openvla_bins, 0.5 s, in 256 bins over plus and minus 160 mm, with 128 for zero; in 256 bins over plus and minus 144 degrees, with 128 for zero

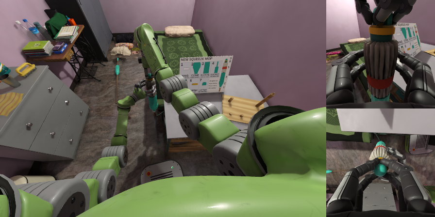R -91 -222 747, 0 51 86, 13 85 -51, 0, tips 20 -9 146, 18 8 146, -18 10 146, -18 -12 146. L -95 -174 822, 60 -64 49, 80 52 -31, 65, tips 19 40 146, 18 -41 146, -18 -40 146, -18 41 146. Base. Camera 1598, 0 -51 -86

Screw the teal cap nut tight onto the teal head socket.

128 128 128 128 143 153 0 128 131 126 128 126 126 128 125 126 128 131 126 128 128 128 128 128 128 101 128 128 128 128 128 128 128 128 128 128 128 128 128 128 128
